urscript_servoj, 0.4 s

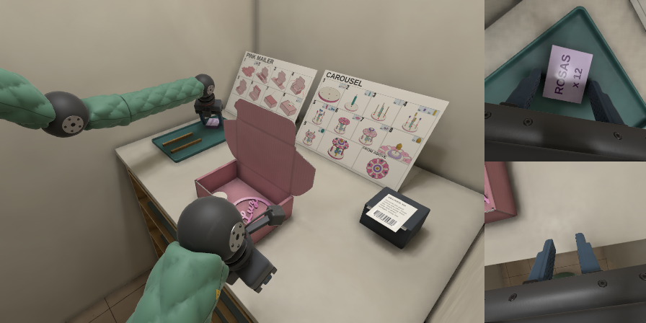R joints 0 17 -22 120 6 -89 23, 620 -156 120, 42 3 -91, 7 -100 0, 30. L joints 39 18 1 45 2 -68 33, 966 580 27, 25 24 -94, 69 -72 0, 68. Torso joints 945. Base. Camera 429 -380 589, 48 66 -58, 80 -60 -3
servoj([0.0004, 0.2941, -0.3798, 2.0951, 0.1114, -1.5615, 0.4039]) # right
rq_move(184) # right
servoj([0.6857, 0.3066, 0.0252, 0.7905, 0.0293, -1.1954, 0.5789]) # left
rq_move(98) # left
set_torso([0.945])
set_base([0.000, 0.000, 0.0000])

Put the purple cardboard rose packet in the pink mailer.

servoj([0.6815, 0.3068, 0.0252, 0.7978, 0.0280, -1.1925, 0.5808]) # left
rq_move(112) # left
